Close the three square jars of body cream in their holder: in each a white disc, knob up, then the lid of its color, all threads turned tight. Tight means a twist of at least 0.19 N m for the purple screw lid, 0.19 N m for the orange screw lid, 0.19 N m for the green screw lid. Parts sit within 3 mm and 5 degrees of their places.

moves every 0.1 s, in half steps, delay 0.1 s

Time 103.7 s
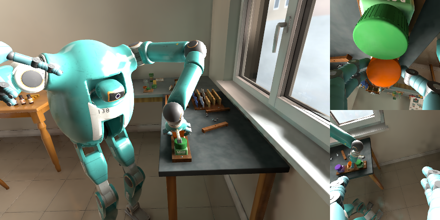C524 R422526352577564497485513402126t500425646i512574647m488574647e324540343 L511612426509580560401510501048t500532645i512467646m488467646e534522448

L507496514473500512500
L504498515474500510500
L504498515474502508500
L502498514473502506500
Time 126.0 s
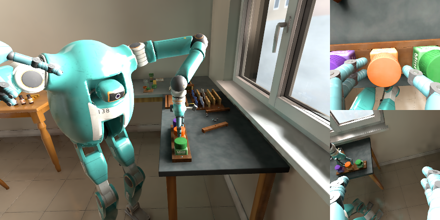C524 R422526352577564497485513402126t500425646i512574647m488574647e324540343 L513614436500600500507500400061t500540645i512461647m488462647e544519494

L502500501500398500500e500506504
L499500502500398500500
L500500500500398500500
L500500500499398502500e500506504
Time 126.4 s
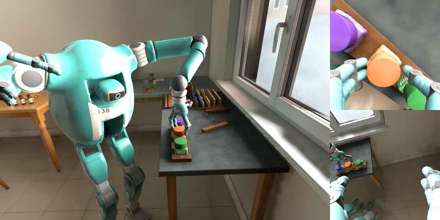C524 R422526352577564497485513402126t500425646i512574647m488574647e324540344 L513614436500600500574500433061t500540645i512461647m488462647e544521495

L502500501500396500500
L501500503500398500500
L499500502500400500500
L499500502500414500500e499502502
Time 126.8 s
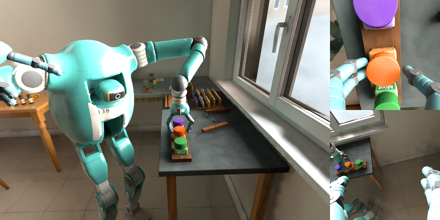C524 R422526352577564497485513402126t500425646i512574647m488574647e325540343 L514614436500600500600500503061t500540645i512461647m488462647e544523496

L499500502500432500500
L500500500500462500500
L500502500500486500500
hold
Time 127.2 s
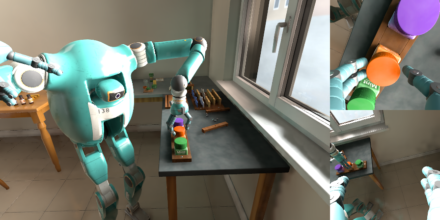C524 R422526352577564497485513402126t500425646i512574647m488574647e324540344 L513614436500600500590500543061t500540645i512461647m488462647e544523496

hold
L500500500500502500500t500496500i500504500m500504500
L500500500500508500500t500488500i500512500m500512500
L500502500500534500500t500488500i500512500m500512500
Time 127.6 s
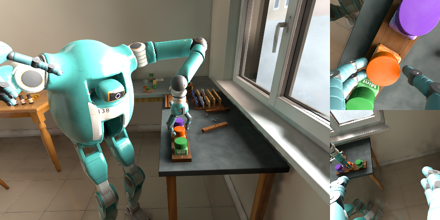C524 R422526352577564497485513402126t500425646i512574647m488574647e324540344 L513614436500600500591500541053t500535646i512465647m488465647e544523496

L501502498500566500500t500499499i500501499m500501499
L501504498500590500500t500492498i500507498m500507498e501492492
L501504498500604500500t500481494i500515496m500514496
L501502498500608500500t500477493i500520495m500519496
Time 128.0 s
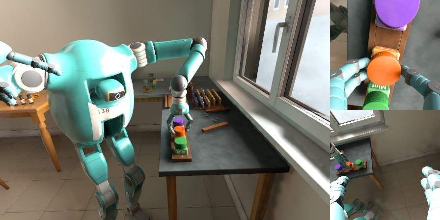C524 R422526352576564497485513402126t500425646i512574647m488574647e325540343 L513615436500600500600500491048t500532645i512466647m488467646e544522495

L500500500500610500500m500518496e499490493
L500500500501610498500t500475492i500523494m500522495
L501500498501610498500
L500502500500610500500e499492493
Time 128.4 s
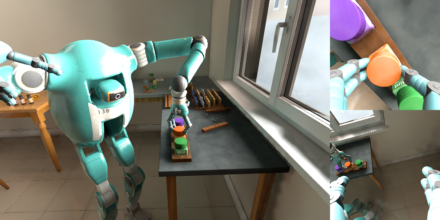C524 R422526352577564497485513402126t500425646i512574647m488574647e325540343 L513615435500600500561500421047t500531645i512467646m488468646e544521493

L500502500500610500500
L500502500500610500500
L500502500500610500500e500488491
L500502500500610500500
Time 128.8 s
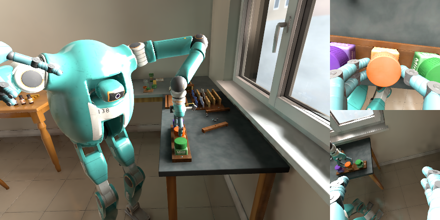C524 R422526352577564497485513402126t500425646i512574647m488574647e324540343 L513615435500600500484500401047t500531645i512467646m488468646e544518492

L500502500498610499500
L500500500498610499500
L503500499500610500500e499488493
L501502498500610500500
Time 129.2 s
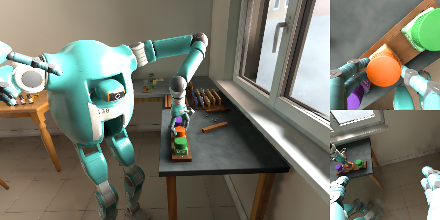C524 R422526352577564497485513402126t500425646i512574647m488574647e325540343 L513615436500600500411500454047t500531645i512467646m488468646e544517491

L501502498500610500500
L502502501500610500500e499488493
L502502501500606500500
L501500498498594499500
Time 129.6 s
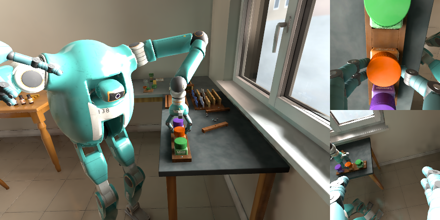C524 R422526352577564497485513402126t500425646i512574647m488574647e324540343 L513615436500600501403500523046t500532645i512467646m488468646e543515490

L501500498500576500500
L501500498500544500500
hold
hold
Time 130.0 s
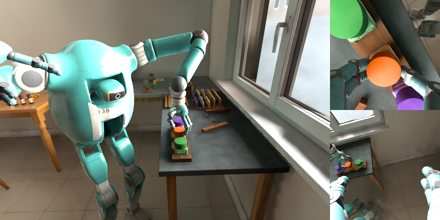C524 R422526352577564497485513402126t500425646i512574647m488574647e324540343 L513615436500600500423500564046t500532645i512467646m488468646e543514489

hold
L500502500500526500500e500492496
L500502500500554500500
L501500498500574500500
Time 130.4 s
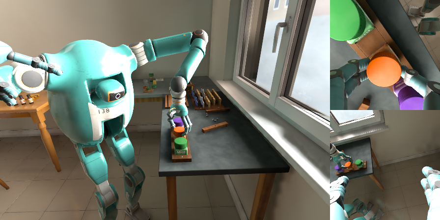C524 R422526352577564497485513402126t500425646i512574647m488574647e325540343 L513615436500600500437500578046t500532645i512467646m488468646e543513489

L501500498499582502500
L500502500499574502500e498490495
L500500500500560500500
L501500498500536500500
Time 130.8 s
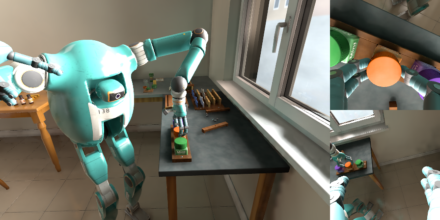C524 R422526352577564497485513402126t500425646i512574647m488574647e324540343 L513615436500600500480500598046t500532645i512467646m488468646e543511488

hold
hold
Lt500480495i500516497m500515497
Lt500493499i500506499m500505499
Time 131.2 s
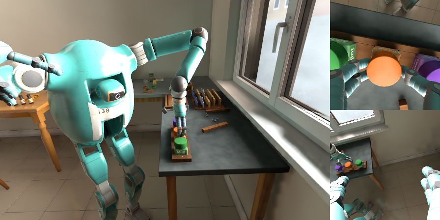C524 R422526352577564497485513402126t500425646i512574647m488574647e324540343 L513615436500600500488500599047t500532645i512467646m488469646e543511488

L498500499500504500500t500501500i500499500m500499500
L498502499500502500500t500502500i500498500m500498500
Lt500502500i500497500m500497500
L500496500500500500500t500503500i500496500m500496500
L502474501t500512500i500488500m500487500
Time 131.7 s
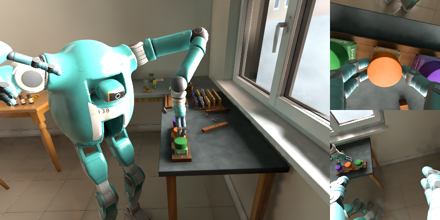C524 R422526352577564497485513402126t500425646i512574647m488574647e324540343 L513615436500600500489500599053t500536645i512465646m488466646e543511488

L503450503496496500500t500520500i500481500m500480500
L511430509482484501500t500520500i500481500m500480500
L523422517470472504500
L532430523462462507500
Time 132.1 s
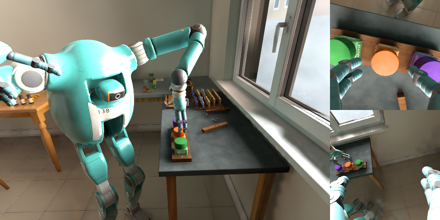C524 R422526352577564497485513402126t500425646i512574647m488574647e324540343 L515603437499600491480509598093t500556646i512446647m488446647e539506505

L535444524458456510500
L539446526461450518500
L543444526466446522500
L542450523476452520500
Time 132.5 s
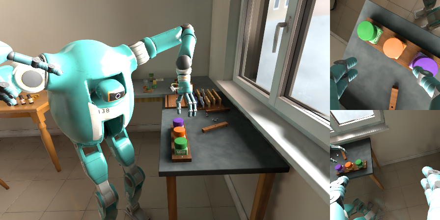C524 R422526352577564497485513402126t500425646i512574647m488574647e324540343 L523590442498592462447531579099t500559645i512443647m488442647e525506535

L533462519486462518500
L518480510495480511500
L505494502498494504500
hold
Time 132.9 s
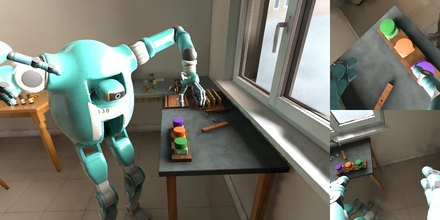C524 R422526352577564497485513402126t500425646i512574647m488574647e324540343 L529583445498588453427531561099t500559645i512443647m488442646e519507542

hold
hold
hold
hold
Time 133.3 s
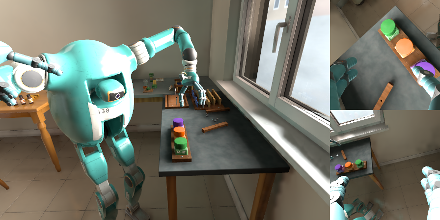C524 R422526352577564497485513402126t500425646i512574647m488574647e324540343 L529583445498588453427531561099t500559645i512443647m488442646e519507542

hold
hold
hold
hold
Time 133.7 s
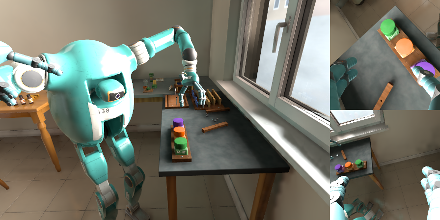C524 R422526352577564497485513402126t500425646i512574647m488574647e324540343 L529583445498588453427531561099t500559645i512443647m488442646e519507542

done
